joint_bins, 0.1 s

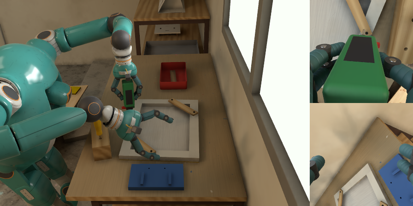R joints 56 98 -32 117 -109 43 10, 575 -336 273, 79 20 -58, -39 -57 -73, 99, tips 0 -59 146, 12 57 147, -12 58 147. L joints 113 39 -70 98 -79 95 -82, 432 -8 229, 2 -1 -100, -97 -24 -2, 35, tips 0 25 144, 12 -27 146, -12 -27 146. Torso joints 448. Base. Camera 623 -1105 870, -7 85 -52, 100 5 -5

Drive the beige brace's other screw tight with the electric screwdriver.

128 128 128 128 128 128 128 202 128 128 128 128 128 128 128 128 128 126 129 127 132 126 126 130 41 128 128 128 128 128 128 128 128 128 128 128 128 128
